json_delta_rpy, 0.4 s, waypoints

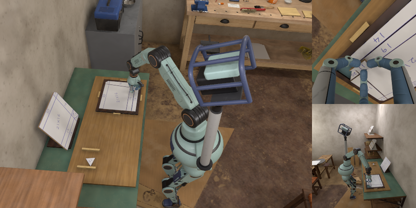R 370 -414 59, 0 1 -100, 96 27 1, 18, tips 0 -17 133, 13 8 132, -16 8 133. Base. Camera 239 896 1443, -2 -65 -76, -100 -4 6

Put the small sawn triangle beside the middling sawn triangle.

{"arm": {"position": {"x": -18.0, "y": -56.8, "z": -12.8}, "rotation": {"roll": -0.5, "pitch": 0.0, "yaw": 2.8}, "grip": 0.02, "thumb": {"thumb_x": 0.0, "thumb_y": 5.6, "thumb_z": -3.6}, "index": {"index_x": -6.7, "index_y": -4.0, "index_z": -4.0}, "middle": {"middle_x": 9.1, "middle_y": -5.3, "middle_z": -6.4}}, "base": {"forward": 0.0, "left": -0.1, "turn_left": 0.0}}
